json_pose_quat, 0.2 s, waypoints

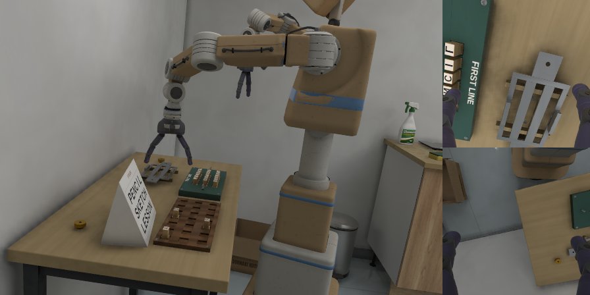R 354 -206 307, 0 0 -100, 0 100 0, 126, tips 0 -74 146, 0 74 147. L 468 205 85, 0 0 -100, 85 53 0, 126, tips 0 75 146, 0 -74 147. Base. Camera -103 1317 443, 32 -92 -23, -93 -35 11
{"right": {"position": [0.354, -0.206, 0.307], "rotation": [0.000, 0.000, -1.000, -0.001], "gripper": 0.126, "thumb": [0.000, -0.074, 0.146], "index": [0.000, 0.074, 0.147]}, "left": {"position": [0.468, 0.205, 0.085], "rotation": [0.002, -0.485, -0.875, 0.000], "gripper": 0.126, "thumb": [0.000, 0.075, 0.146], "index": [0.000, -0.074, 0.147]}, "base": [0.000, 0.000, 0.000]}

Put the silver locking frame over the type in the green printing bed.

{"right": {"position": [0.354, -0.205, 0.307]}, "left": {"position": [0.468, 0.206, 0.085], "thumb": [0.000, 0.074, 0.146], "index": [0.000, -0.073, 0.147]}, "base": [0.005, 0.031, -0.109]}
